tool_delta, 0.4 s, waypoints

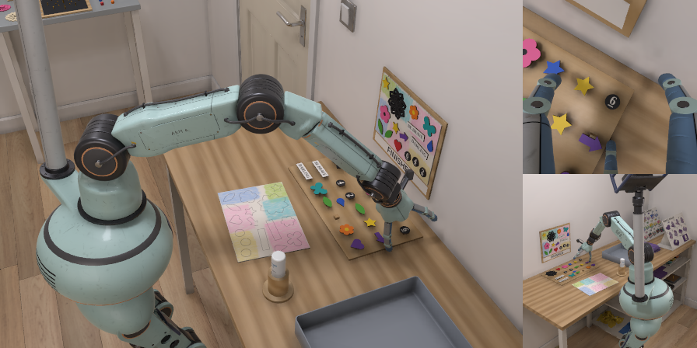R 373 1114 1106, 39 87 32, 40 15 -90, 142, tips 0 -82 147, 71 41 147, -71 43 146. Base. Camera 1968, -1 65 76, 100 1 0

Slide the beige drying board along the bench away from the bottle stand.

R498493506502502502500t500500500i500500500m499488502 B500500500
